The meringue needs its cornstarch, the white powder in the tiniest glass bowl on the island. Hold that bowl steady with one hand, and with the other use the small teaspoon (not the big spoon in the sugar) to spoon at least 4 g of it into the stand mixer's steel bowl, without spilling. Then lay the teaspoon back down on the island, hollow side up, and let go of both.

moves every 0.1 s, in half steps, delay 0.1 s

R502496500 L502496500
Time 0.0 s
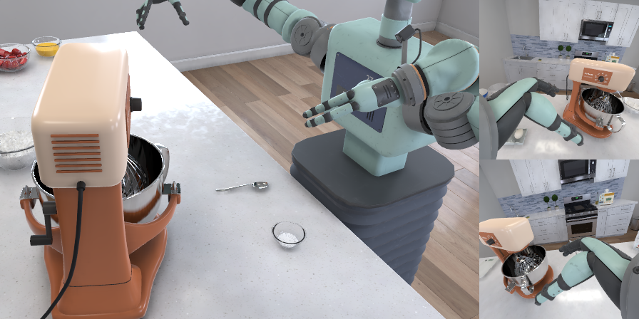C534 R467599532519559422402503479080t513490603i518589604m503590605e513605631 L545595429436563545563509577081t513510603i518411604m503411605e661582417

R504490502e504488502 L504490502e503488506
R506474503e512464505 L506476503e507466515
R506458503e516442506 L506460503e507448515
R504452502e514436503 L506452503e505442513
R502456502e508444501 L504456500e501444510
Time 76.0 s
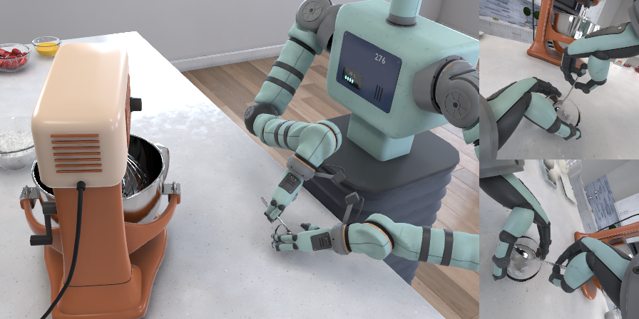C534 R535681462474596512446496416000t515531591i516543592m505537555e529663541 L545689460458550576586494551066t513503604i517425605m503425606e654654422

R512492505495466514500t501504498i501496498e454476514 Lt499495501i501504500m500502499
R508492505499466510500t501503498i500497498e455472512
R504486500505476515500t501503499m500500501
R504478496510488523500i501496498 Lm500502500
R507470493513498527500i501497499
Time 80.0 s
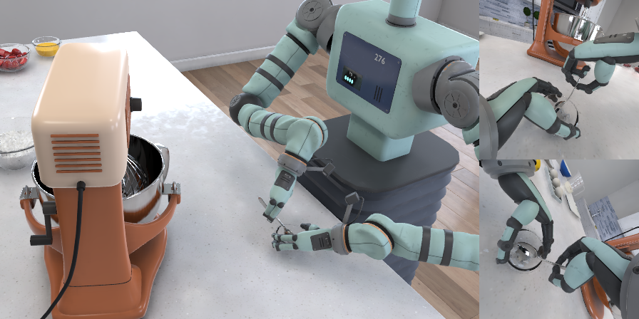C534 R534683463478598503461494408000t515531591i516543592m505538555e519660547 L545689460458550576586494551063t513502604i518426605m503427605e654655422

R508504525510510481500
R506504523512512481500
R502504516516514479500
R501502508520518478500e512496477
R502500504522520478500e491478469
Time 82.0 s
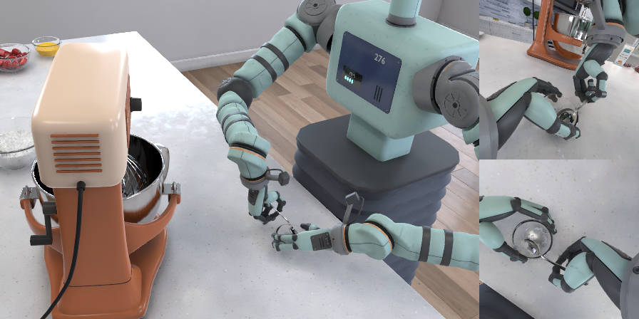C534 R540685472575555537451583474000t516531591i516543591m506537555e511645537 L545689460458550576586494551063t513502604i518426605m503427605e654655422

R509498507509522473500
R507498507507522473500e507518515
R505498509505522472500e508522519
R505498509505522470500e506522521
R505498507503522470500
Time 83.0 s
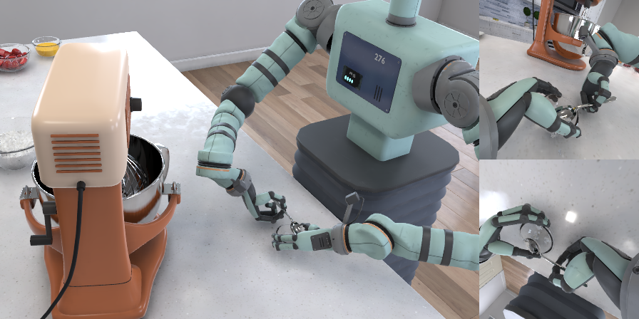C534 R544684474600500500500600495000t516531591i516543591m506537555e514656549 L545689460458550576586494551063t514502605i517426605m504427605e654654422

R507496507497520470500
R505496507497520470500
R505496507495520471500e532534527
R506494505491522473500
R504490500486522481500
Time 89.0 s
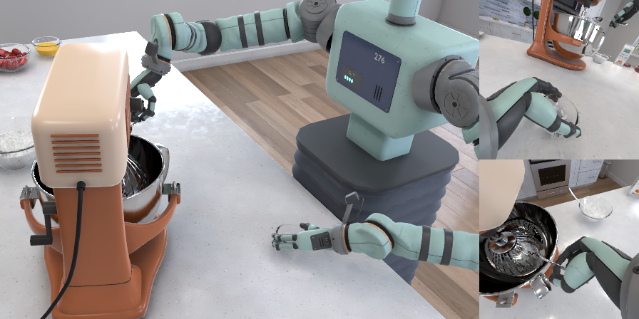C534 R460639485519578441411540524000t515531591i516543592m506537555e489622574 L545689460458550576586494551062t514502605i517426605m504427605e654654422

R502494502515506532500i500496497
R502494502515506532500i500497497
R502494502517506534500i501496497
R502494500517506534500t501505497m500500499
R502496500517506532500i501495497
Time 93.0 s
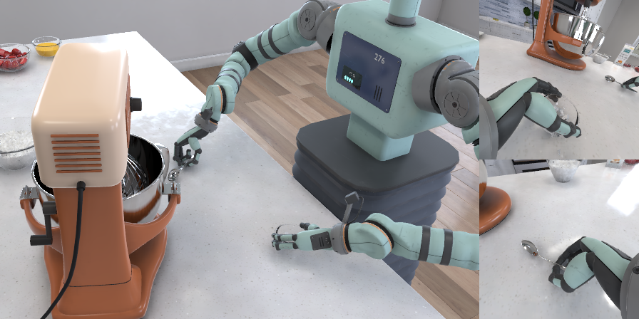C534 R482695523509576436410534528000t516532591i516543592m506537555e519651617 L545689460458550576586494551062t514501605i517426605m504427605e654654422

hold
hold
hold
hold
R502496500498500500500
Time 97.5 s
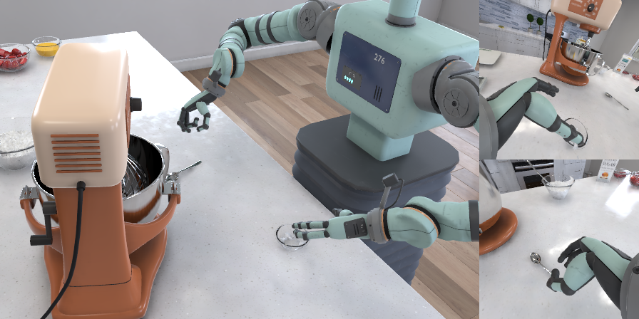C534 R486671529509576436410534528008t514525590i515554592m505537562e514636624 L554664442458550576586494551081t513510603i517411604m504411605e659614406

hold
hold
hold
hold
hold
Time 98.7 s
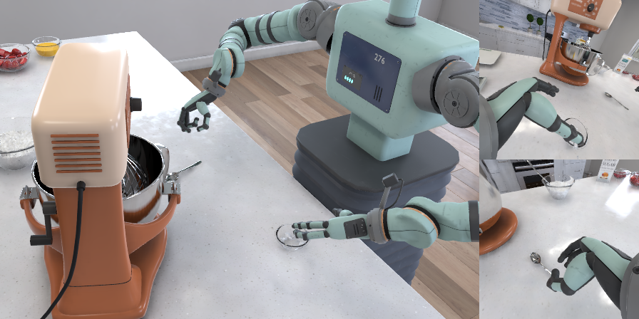C534 R486671529509576436410534528008t514525590i515554592m505537562e514636624 L554664442458550576586494551081t513510603i517411604m504411605e659615406

done
